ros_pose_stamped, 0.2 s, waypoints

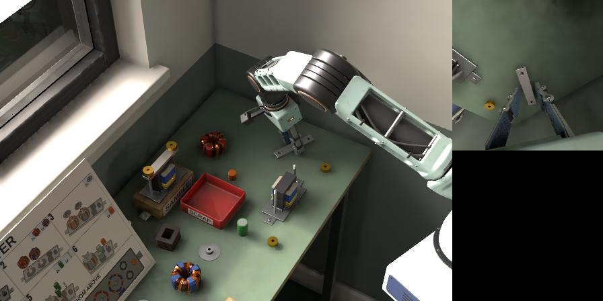R 582 -28 785, -2 -32 -95, 100 -8 0, 36. Camera -369 867 2120, 56 -40 -72, -61 -80 -3
pose: {position: {x: 0.5822, y: -0.0277, z: 0.7852}, orientation: {x: 0.726, y: 0.668, z: -0.117, w: 0.110}}
gripper: {position: 0.0356}

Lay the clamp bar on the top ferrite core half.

pose: {position: {x: 0.5823, y: -0.0275, z: 0.7854}, orientation: {x: 0.726, y: 0.669, z: -0.117, w: 0.110}}
gripper: {position: 0.0116}
